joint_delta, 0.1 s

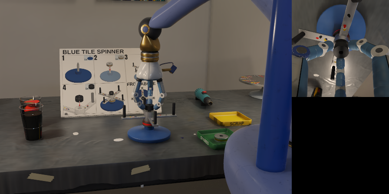R joints -24 44 32 88 -28 56 -111, 428 373 112, 1 -1 -100, -100 7 -1, 33, tips 0 -23 146, 22 12 146, -21 13 146. Torso joints 499. Base. Camera -597 384 395, 97 0 -24, 0 -100 1

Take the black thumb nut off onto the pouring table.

R463486441497554490733502t500498500i500500500m499500500 B500500500
